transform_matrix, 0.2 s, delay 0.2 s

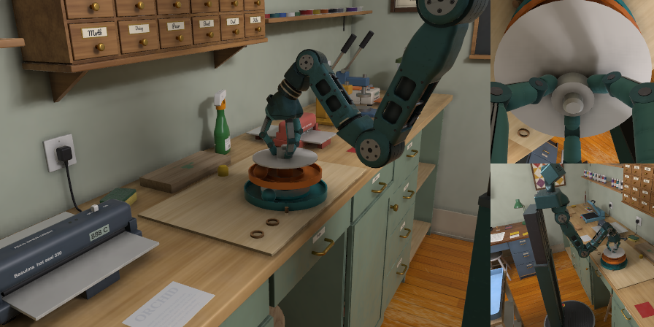R 461 78 133, 0 0 -100, -83 -55 0, 36, tips 0 -26 151, 23 13 151, -23 13 151. Base. Camera -377 886 502, 74 -59 -33, -63 -77 -4
matrix: 0.551 -0.835 -0.005 0.461 -0.835 -0.551 0.003 0.078 -0.005 0.002 -1.000 0.133; gripper: 0.036; thumb: 0.000 -0.026 0.151; index: 0.023 0.013 0.151; middle: -0.023 0.013 0.151
base: 0.000 0.000 0.000

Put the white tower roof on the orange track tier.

matrix: 0.551 -0.835 -0.004 0.461 -0.835 -0.551 0.003 0.078 -0.005 0.002 -1.000 0.130; gripper: 0.043; thumb: 0.000 -0.030 0.152; index: 0.026 0.015 0.151; middle: -0.025 0.015 0.152
